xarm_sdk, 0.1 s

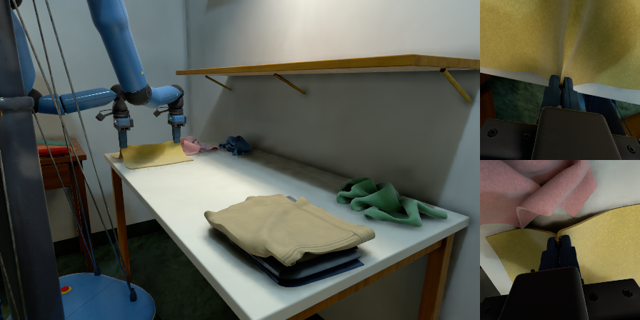R 559 -127 74, 5 5 -100, -57 -82 -7, 6. L 358 14 76, 4 6 -100, -57 -82 -7, 6. Base. Camera -679 -970 350, 90 37 -25, 38 -92 0
right.set_servo_cartesian([559.1, -127.5, 74.1, -176.0, -0.4, -34.9])
right.set_gripper_position(58)
left.set_servo_cartesian([358.3, 14.2, 75.7, -176.0, -0.1, -35.1])
left.set_gripper_position(57)
base.move(0.0, 0.0, 0.0)

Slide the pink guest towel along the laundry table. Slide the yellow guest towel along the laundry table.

right.set_servo_cartesian([565.6, -118.1, 94.1, -173.8, -0.6, -34.9])
right.set_gripper_position(69)
left.set_servo_cartesian([363.7, 24.4, 94.8, -173.8, -0.3, -35.1])
left.set_gripper_position(68)
base.move(0.0, 0.1, 0.0)
